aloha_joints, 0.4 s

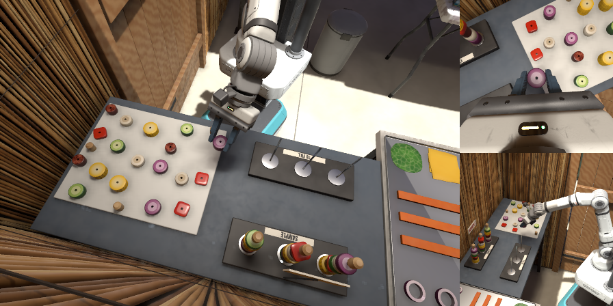R joints -29 15 102 -25 36 -137, 608 240 121, 53 1 -85, 4 -100 1, 37. Torso joints 348. Camera 857 415 665, -39 -22 -89, -60 80 6
[-0.505, 0.269, 1.773, -0.429, 0.635, -2.387, 0.34, 0.348]

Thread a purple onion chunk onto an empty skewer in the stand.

[-0.640, 0.194, 1.719, -0.303, 0.722, -2.589, 0.32, 0.348]
